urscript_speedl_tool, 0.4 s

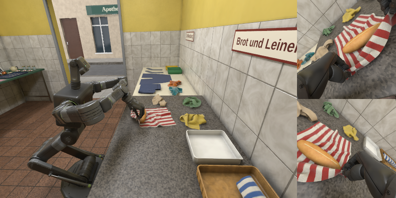R -81 530 891, 0 100 1, 100 0 0, 0, tips 14 40 125, 21 50 125, 3 49 125, -13 47 122, -28 49 110. L -149 589 1096, 0 100 0, -100 0 -8, 0, tips 14 -37 125, 21 -50 125, 4 -50 125, -13 -47 122, -28 -49 110. Base. Camera 604, -1 41 91, 100 3 0

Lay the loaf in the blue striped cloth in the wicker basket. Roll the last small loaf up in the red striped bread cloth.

speedl(in_tool([-0.001, 0.007, -0.001, 0.00, -0.02, -0.01]), a=5) # right
rq_move(255) # right
set_thumb([0.000, 0.000, 0.000]) # right
set_index([0.000, 0.000, 0.000]) # right
set_middle([0.000, 0.000, 0.000]) # right
set_ring([0.000, 0.000, 0.000]) # right
set_little([0.000, 0.000, 0.000]) # right
speedl(in_tool([-0.004, -0.015, -0.040, 0.00, -0.01, 0.05]), a=5) # left
rq_move(255) # left
set_thumb([0.000, 0.000, 0.000]) # left
set_index([0.000, 0.000, 0.000]) # left
set_middle([0.000, 0.000, 0.000]) # left
set_ring([0.000, 0.000, 0.000]) # left
set_little([0.000, 0.000, 0.000]) # left
set_base([0.000, 0.000, 0.000])
